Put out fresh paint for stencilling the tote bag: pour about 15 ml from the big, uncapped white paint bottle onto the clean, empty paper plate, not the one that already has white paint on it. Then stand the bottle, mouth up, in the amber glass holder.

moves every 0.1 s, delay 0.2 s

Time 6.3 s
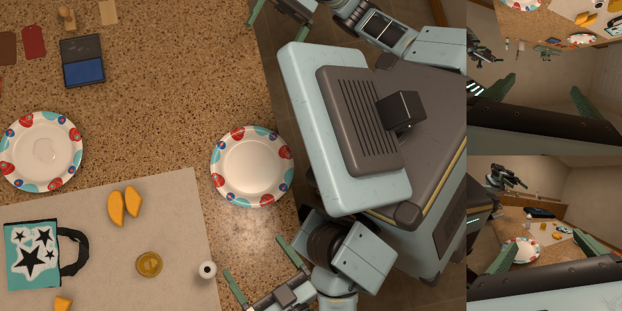C577 R524764374455507411418457538110e590825423 L512747257447529580416491447110e562797179

hold
R500497500e503495504 L500497500e508495500
R501489499e508484509 L501490499e519484499
R502480500501500501500e510473511 L502481499500500501500e523474499
R502474500e509468510 L502475499e521469498
R500474500e508468508 L501475500e516468498
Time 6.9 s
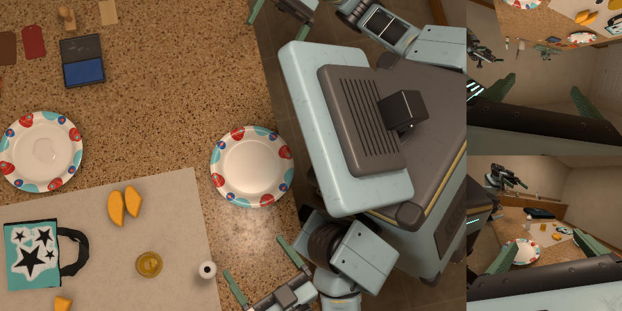C577 R525759374455508411418456538110e593819426 L513742257447528580416490447110e568790178

R499478500e508472505 L500478500e514471498
R499481500e509475503 L499481500e514473498
R499487501e512479501 L498486501e514476498
R499497501499500499500e512487500 L498494501500500499500e514483499
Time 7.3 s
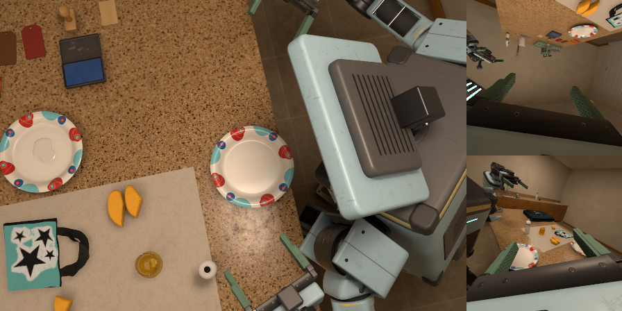C577 R525748374455508411418456538110e596805429 L513732257447528580416490447110e574776177

L499500501e508493500
Le503499500
hold
R500498500
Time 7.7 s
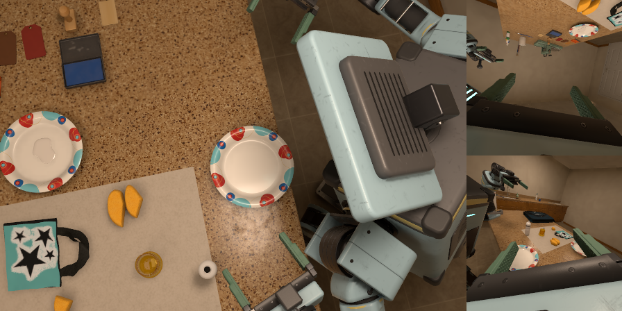C577 R524748374455507411418457538110e599802429 L512731257447529580415491447110e578772177

L499501499
L495507495500503500500e489512500
L491514490500507499500e480522500
L485523484500512498500e479527502
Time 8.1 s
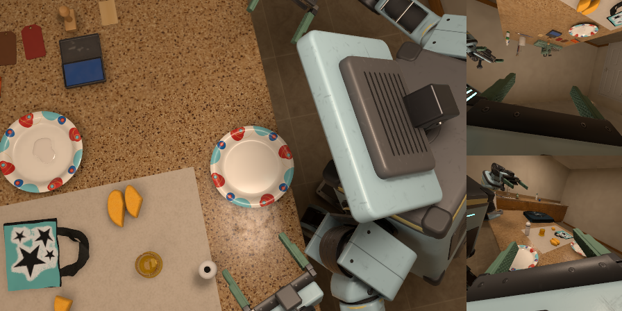C577 R524748374455507411418457538110e599802429 L511732256449529581415491449110e576774177

L481530479499516498500
L478535476499518498500
L477539474498519497500
L477541474498519497500
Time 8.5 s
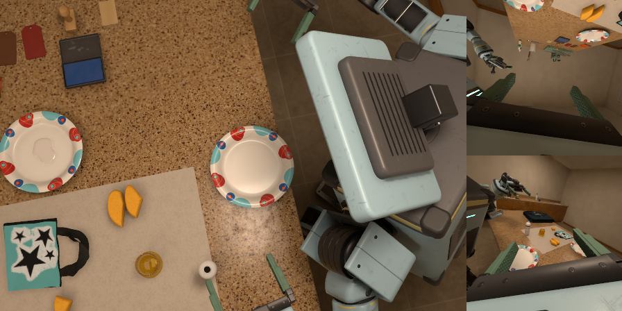C577 R524748374455507411418457538110e599802429 L503744248469531590405493470110e568784178

L478543475498518497500e483498499
L480545478499517497500
L482548481499516498500
L484551486498514499500
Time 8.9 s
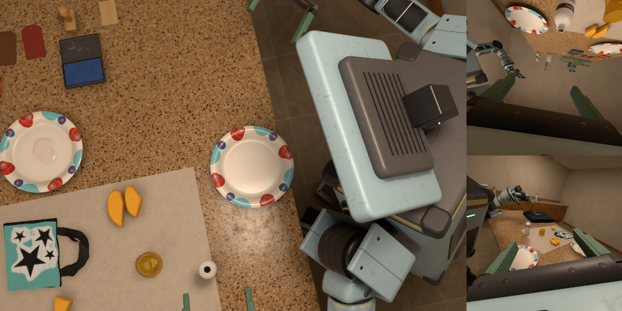C577 R524748374455507411418457538110e599802429 L493763237497533594400497498110e561785178

L487552490498511499500e485501501
L492548495499508499500e490505502
L495543500499505499500e494505502
L498533502e497505502
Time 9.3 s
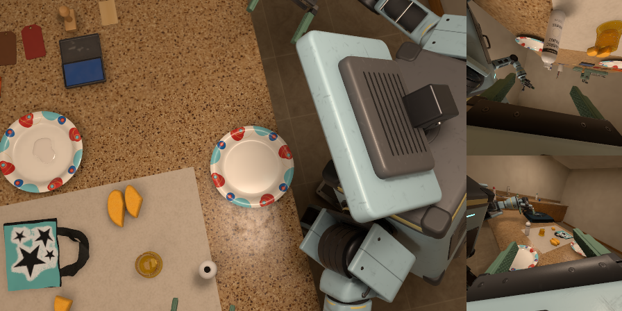C577 R524748374455507411418457538110e599802429 L487785233515534593401499516110e555786179

L500523503499501500500
L500512502
L500504501
hold
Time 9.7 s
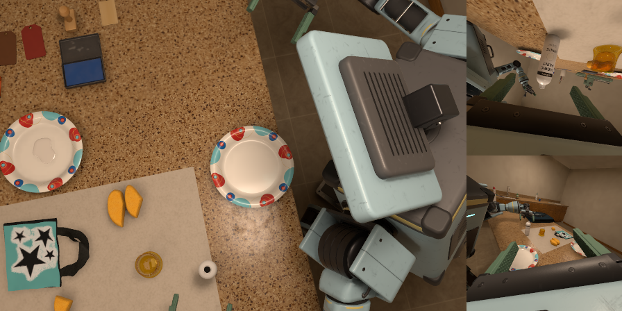C577 R524748374455507411418457538110e599802429 L487796234518534592402500519110e554788179

hold
L501503507500500500490
L501506516500500500483
L502509523
L503512528500500500492
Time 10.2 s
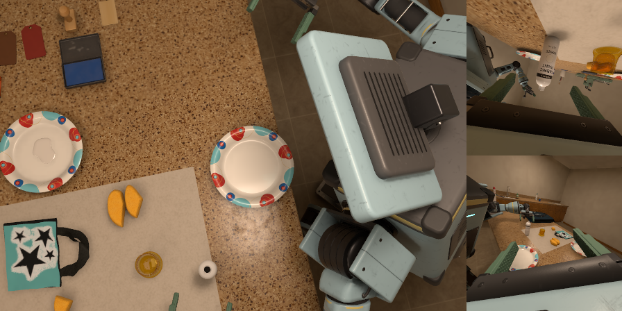C577 R524748374455507411418457538110e599802429 L487797236518534592402500519102e554788179

L504513531e501506502
L504512531500500500493e501507502
L504511528
L504509523500500500483
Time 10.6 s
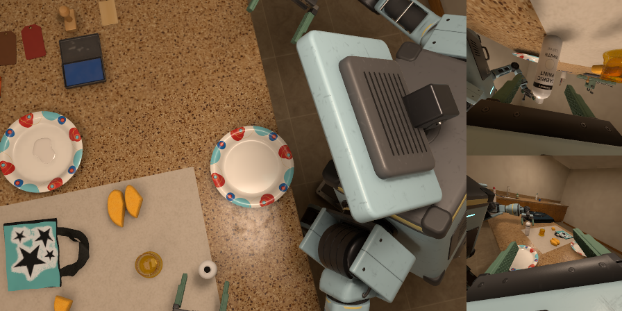C577 R524748374455507411418457538110e599802429 L489802247518534592402500519087e555789180

L503506517
L502504511
L501502505
hold
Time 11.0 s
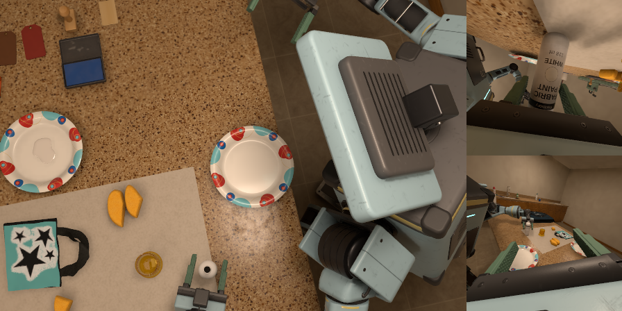C577 R524748374455507411418457538110e599802429 L490806257518534592402500519063e554790180

L500500500
L500500500500500500460
L500500500500500500460
L500500500500500500460
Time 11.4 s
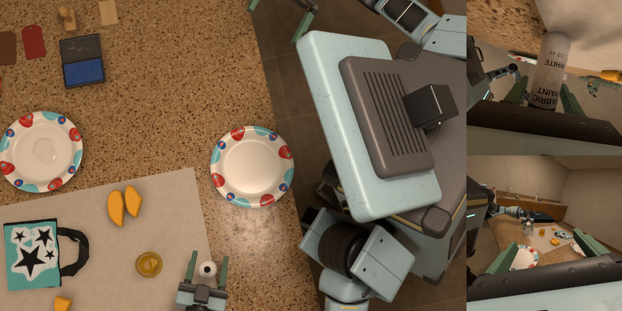C577 R524748374455507411418457538110e599802429 L491806259518534592402500519062e554790180

L500500500500500500460
L500500500500500500490
L500500500500500500490
L500500500500500500490
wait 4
L500491502
L501480504e499500500
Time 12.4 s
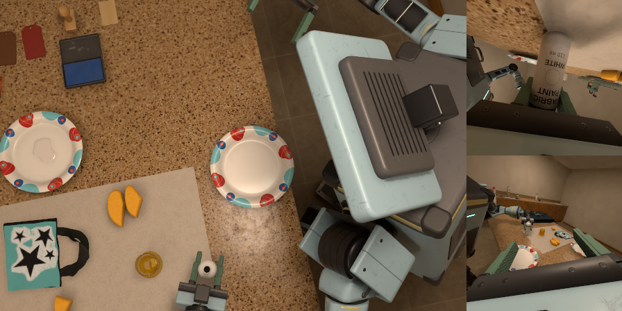C577 R524748374455507411418457538110e599802429 L491806259518534592402500519041e554790180

L504468509
L507460514500499497500
L512458523498498486500e489484496
L516461531496497474500e481480497
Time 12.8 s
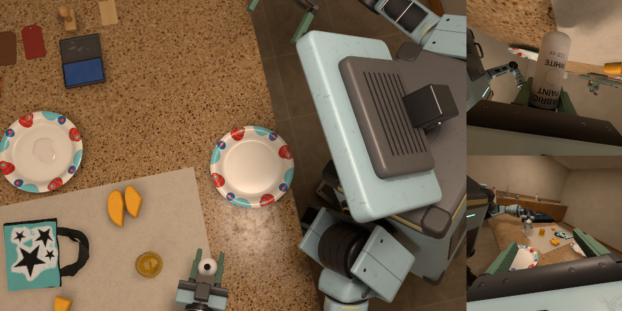C577 R524748374455507411418457538110e599802429 L492796261518535592402501519041e552788180

L518471535494498467500e475476498
L519482535493499465500e473477500
L518490532492500464500e474480501
L517494529492500464500e473480504
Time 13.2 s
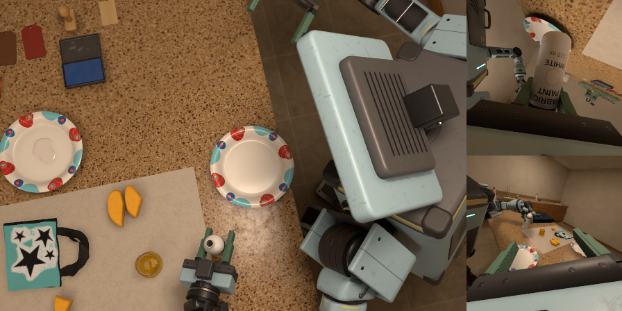C577 R524748374455507411418457538110e599802429 L498782273526534590407534514041e545780179

L516497526491501464500e473483506
L515499525490501465500e473486508
L514498523489501465500e473486510
L513499522488502465500e473488511
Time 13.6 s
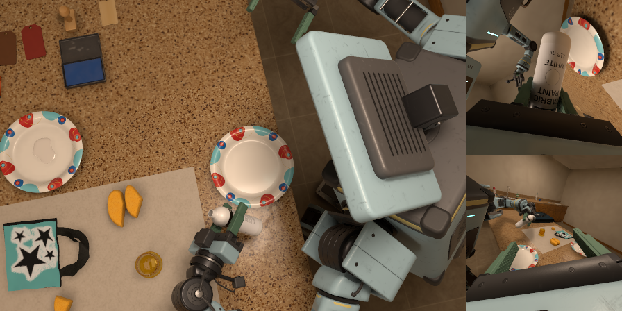C577 R524748374455507411418457538110e599802429 L507779286544527586439579506041e533772181

L512499521487503466500
L512499520487504466500
L512500520487504466500
L512499520486505467500
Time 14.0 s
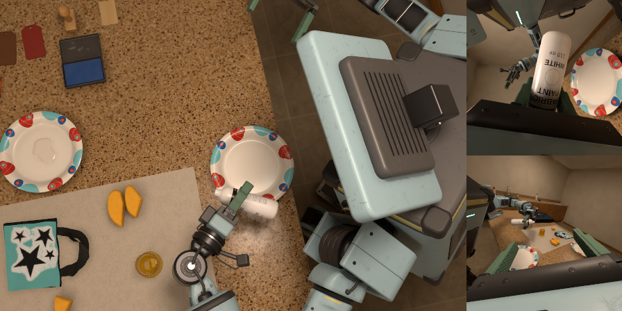C577 R524748374455507411418457538110e599802429 L514778297560515579494599487041e518765188

L511499519486506467500
L511501519486506467500
L511502520485507467500
L511501521486508468500e472497528
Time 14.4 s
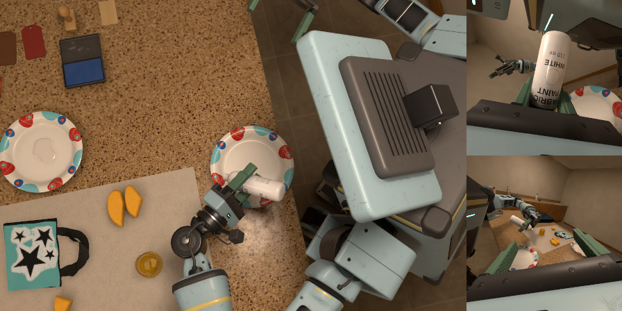C577 R524748374455507411418457538110e599802429 L519778306570498572540584464041e506762197

L510502519488508471500e475498527
L509502517489507475500e479500526
L507502514492505481500e485502519
L505502510494504487500
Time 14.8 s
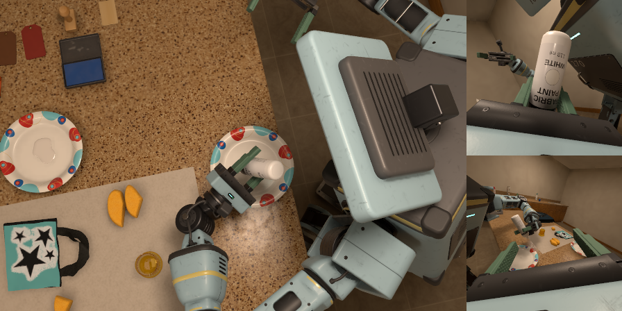C577 R524748374455507411418457538110e599802429 L523779313573481566564553444041e497761206

L502502505
hold
L500499500500500500500
hold
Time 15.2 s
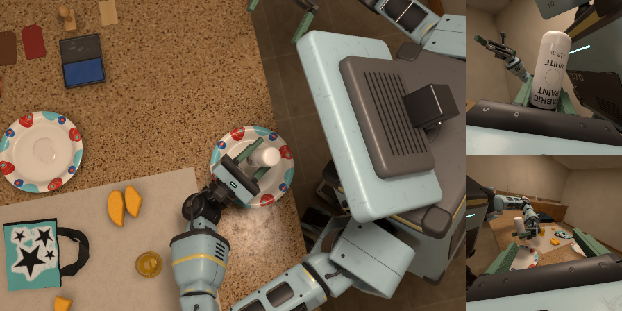C577 R524748374455507411418457538110e599802429 L525780318572473564569533436041e492762213

hold
hold
hold
hold
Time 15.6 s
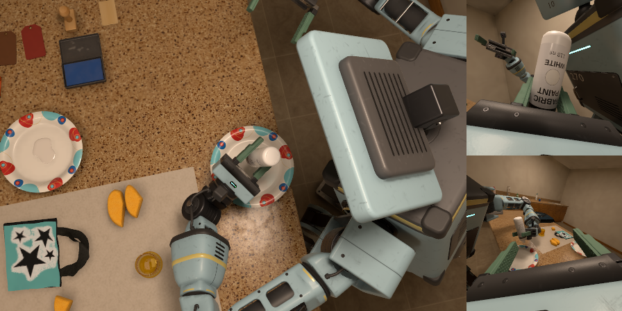C577 R524748374455507411418457538110e599802429 L525780318572473564569533436041e492762213

hold
hold
hold
hold
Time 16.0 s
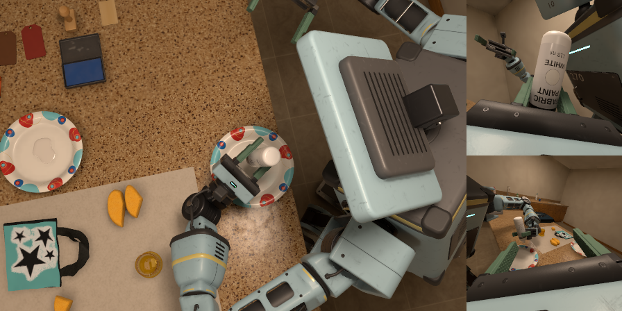C577 R524748374455507411418457538110e599802429 L526780318572473564569533436041e492762213

hold
hold
L495425497508499493500
L491350493517498486500e516476479
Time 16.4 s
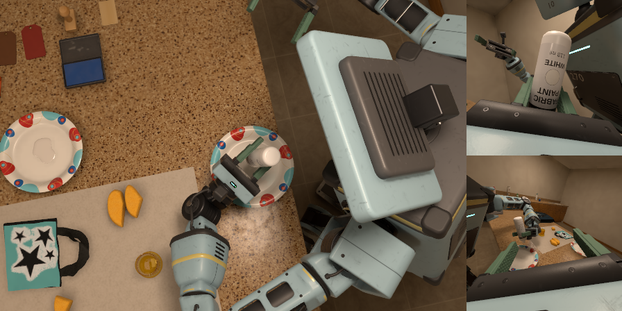C577 R524748374455507411418457538110e599802429 L525780318572473564569533436041e492762213

L493328489519499484500e510470488
L493347489518499484500e503472501
L498461496506499496500
L504593505493498510500
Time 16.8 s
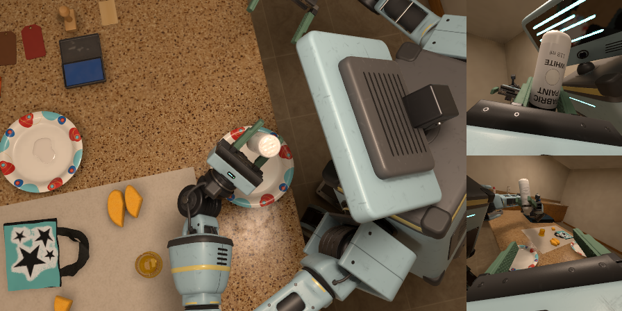C577 R525748374455507411418457538110e599802429 L523729316565451558575532443041e497754207

L507660508487498516500e495529502
L511665507485500519500e487524515
L507556502495501509500e495507506
L497414497508500493500e509487488
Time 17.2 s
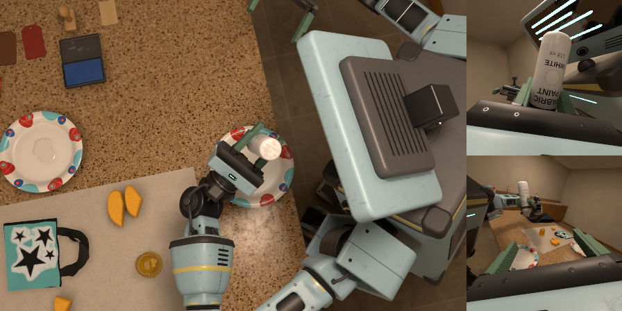C577 R524748374455507411418457538110e599802429 L524759316568461562573538443041e494761210

L492341493514500486500e510471487
L491337489516500483500e504469500
L496434495507500491500
L502571504494500505500
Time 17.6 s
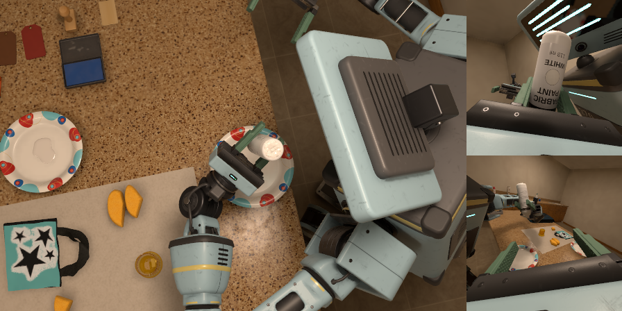C577 R524748374455507411418457538110e599802429 L524733315566452558575538446041e497755207

L505652508486499513500e496528502
L509672508483500518500e488526514
L507582503490501510500e493512510
L498439498504501495500e507490491
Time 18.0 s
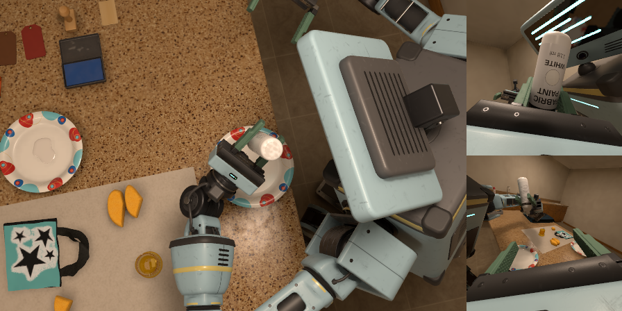C577 R524748374455507411418457538110e599802429 L524746316566455560575538446041e497758207

L492350494513500487500e511475486
L492331490516500483500e505469499
L495408493e501484502
L501544502497500502500e501509498
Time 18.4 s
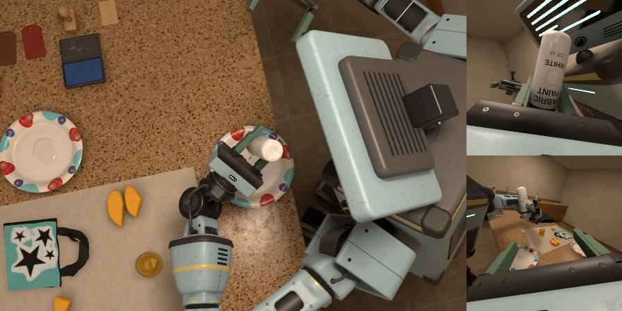C577 R525748374455507411418457538110e599802429 L523727315565451558576537446041e497752207

L504641508488499512500e497526501
L509671508483500517500e490528510
L508608504488501512500
L500468499501501498500
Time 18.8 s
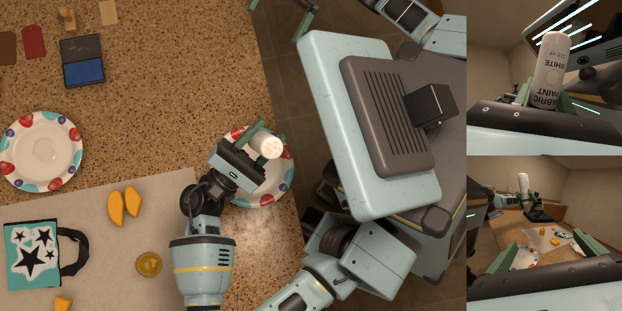C577 R524748374455507411418457538110e599802429 L524752316567458561574539445041e495760208

L493362495512500488500e510474488
L492331491516500484500e506468496
L494384492512500487500e500480504
L499516500499500499500e501505498
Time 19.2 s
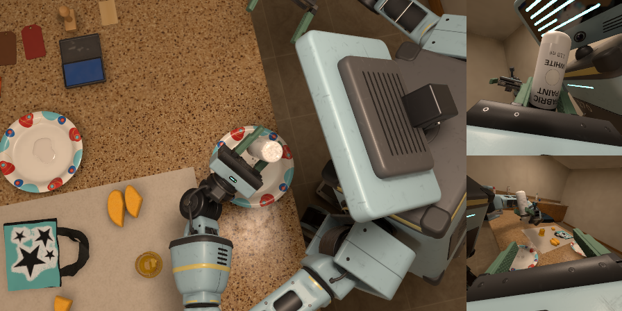C577 R524748374455507411418457538110e599802429 L524731315566452558575538446041e497753207

L503626507489499510500e499524499
L508669507484500516500e492529507
L510631505486501515500e489520514
L502498501498501501500e501498498
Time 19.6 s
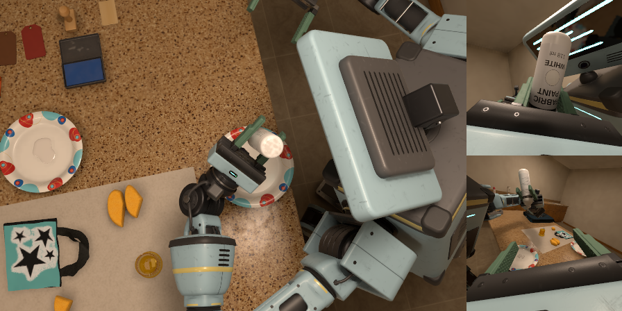C577 R524748374455507411418457538110e599802429 L524748316566456560575538446041e496759208

L493377496510500489500e510478489
L492333491516500484500e508471493
L493363490514500485500e502476502
L498487498502500497500e500498499
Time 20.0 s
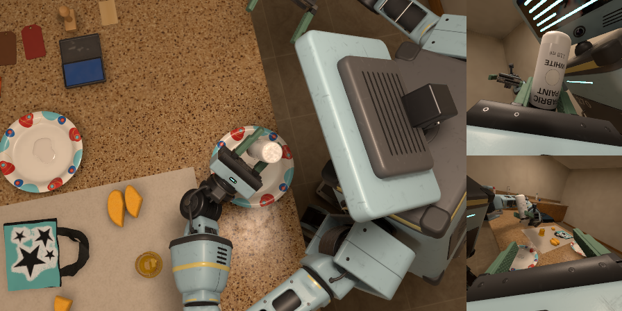C577 R524748374455507411418457538110e599802429 L524735316566453559575538446041e497754207

L503610507490500509500e499521499
L507664508484500515500e493531507
L510650506484501516500e488524514
L504528501496501504500e498503502
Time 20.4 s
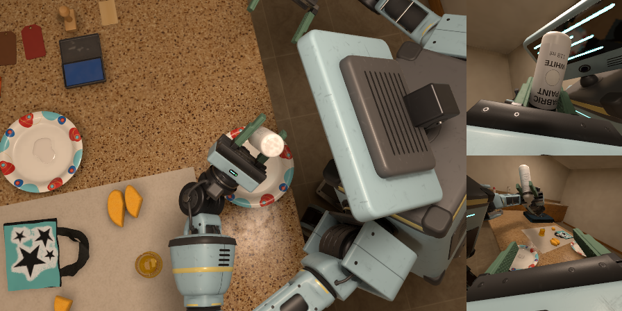C577 R524748374455507411418457538110e599802429 L524744316566455560575538446041e496759208

L494393496509500491500e510481488
L492336492515500485500e509472490
L493345490515500483500e503471502
L497459496505500494500e500493500
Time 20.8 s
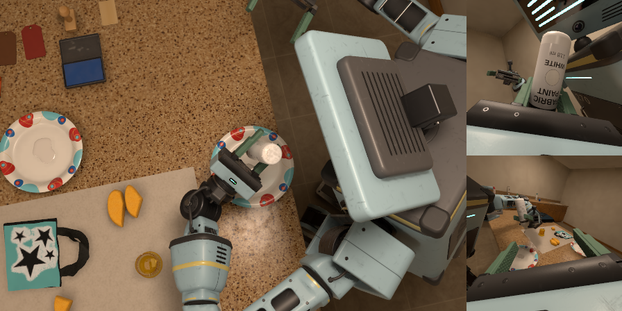C577 R524748374455507411418457538110e599802429 L524739316567455559574538445041e497754207

L503591505492499508500e501518497
L506659508485499514500e495529504
L510668507483501517500e486527516
L510616504487502513500e487518517
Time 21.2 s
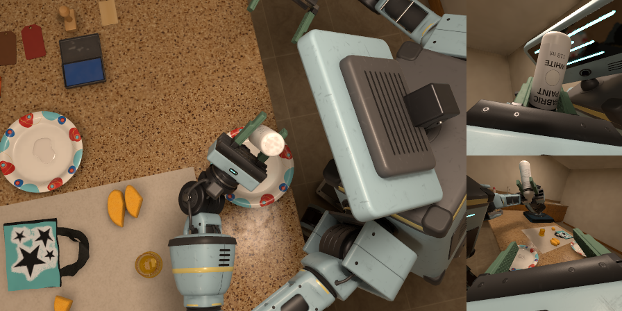C577 R524748374455507411418457538110e599802429 L524740316566454559575538446041e496758207

L505546502
hold
L500500500
hold
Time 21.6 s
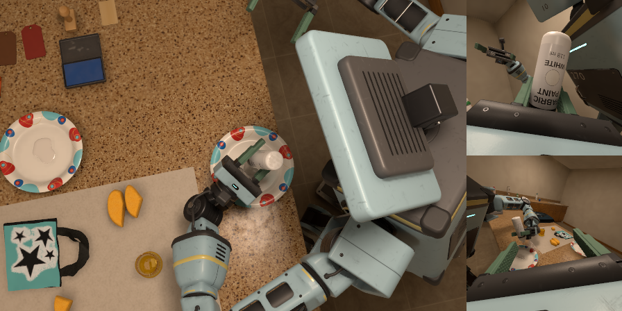C577 R524748374455507411418457538110e599802429 L526780317572471563569541440041e493763212

hold
hold
L499499501
hold
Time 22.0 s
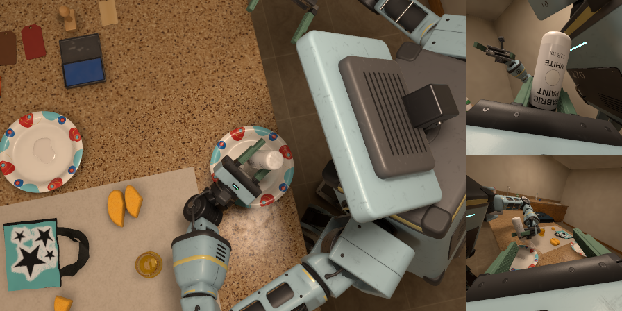C577 R524748374455507411418457538110e599802429 L526780317572472564569541440041e493763212

hold
hold
hold
hold
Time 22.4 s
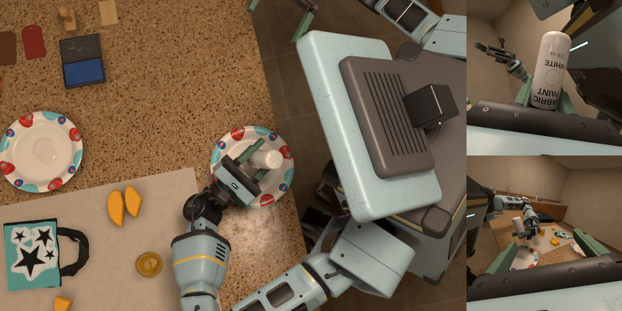C577 R524748374455507411418457538110e599802429 L526780317572472564569540440041e493763212

hold
hold
hold
hold
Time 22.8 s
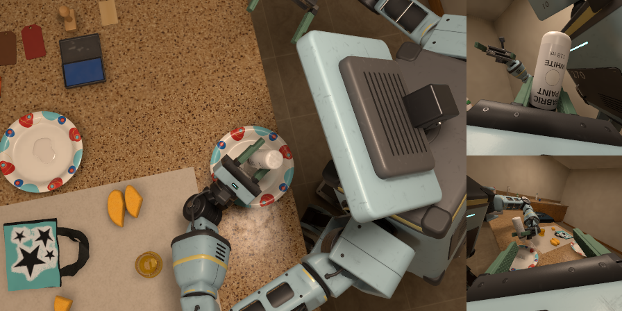C577 R524748374455507411418457538110e599802429 L526780317572472564569540440041e493763212

L495424497507499493500
L490350494514499485500e516476480
L492328490517500483500e509470489
L493347490516501483500e502470503
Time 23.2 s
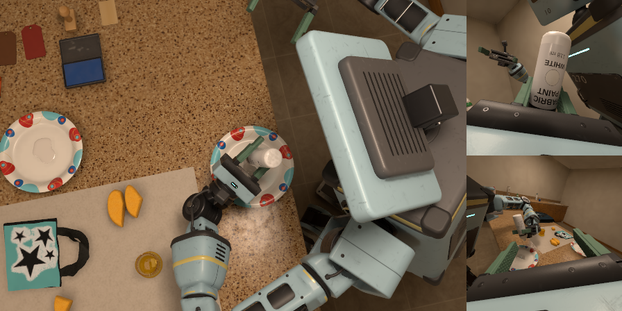C577 R524748374455507411418457538110e599802429 L524757317569463562572539443041e496757207

L497461497505500494500
L504592505492499507500
L506660507485500514500e495530503
L510665507483501518500e487524516
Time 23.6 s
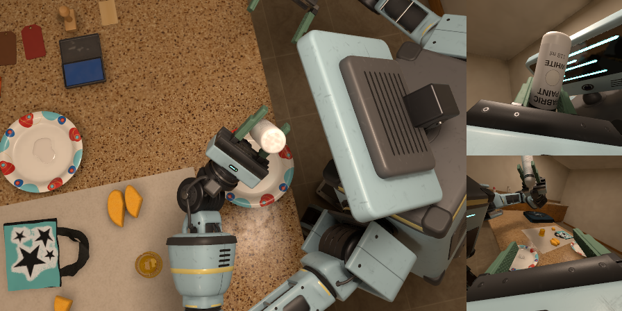C577 R525748374455507411418457538110e599802429 L523722315563447557577536448041e497755206

L506557503493501508500e495506506
L496415498507501493500e507485491
L492341493514500486500e510472489
L492335489516500483500e504470500
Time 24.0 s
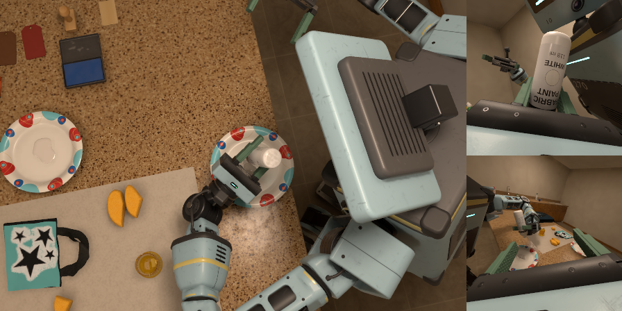C577 R524748374455507411418457538110e599802429 L525767317569464563572539443041e495761209

L496433494507500491500e501488501
L503571504494500505500e501515497
L505652508487499513500e496529502
L509671508483500518500e488529514
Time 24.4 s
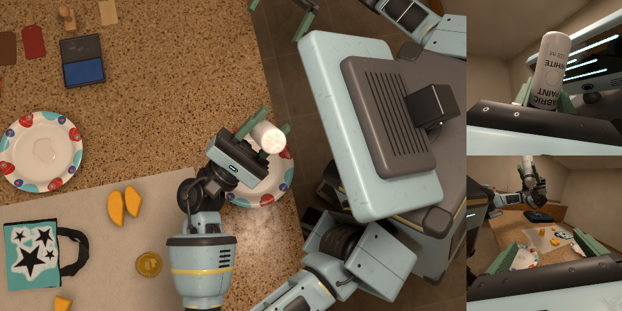C577 R525748374455507411418457538110e599802429 L523713314563445555577536448041e497751207

L507583504490501510500e493513509
L498440498504501495500e506489493
L492350494513500487500e510472488
L492331490516500483500e505469498
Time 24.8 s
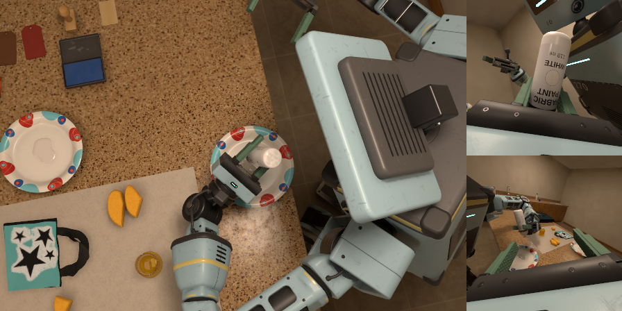C577 R524748374455507411418457538110e599802429 L524764317569464562572539443041e496759208

L495408493
L501545502497500502500
L504641508488499512500e497527500
L508671508483500517500e490527511
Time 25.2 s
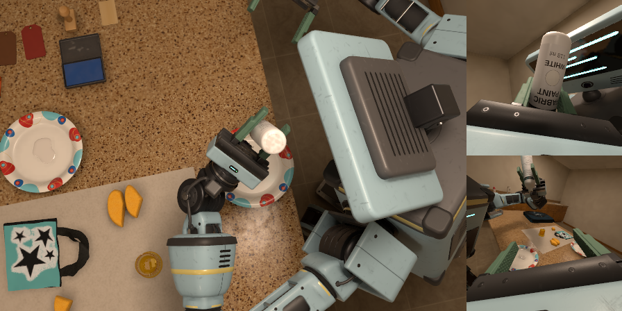C577 R525748374455507411418457538110e599802429 L523716315563446555577536448041e497754207

L508608504488501512500e491515511
L500469499501501498500e504495495
L493362495512500488500e510476488
L492331491516500484500e506470496
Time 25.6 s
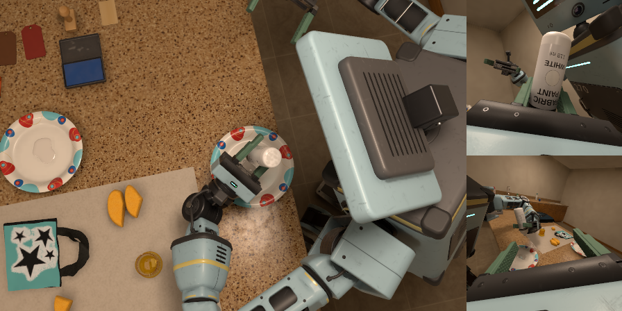C577 R524748374455507411418457538110e599802429 L525769317570465563572539442041e494761210

L494384492512500487500e501479502
L500516500499500499500e501503498
L504626507489500510500e499525498
L507668507484500516500e491529509
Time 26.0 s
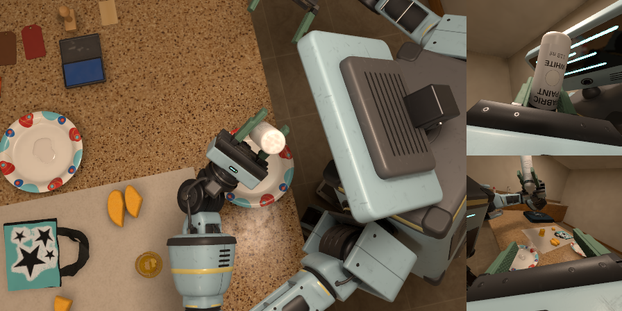C577 R525748374455507411418457538110e599802429 L523714314563445555577536448041e497752207

L509631505486501515500
L502499500498501501500
L494377496510500489500e511479487
L492333491516500485500e507469493
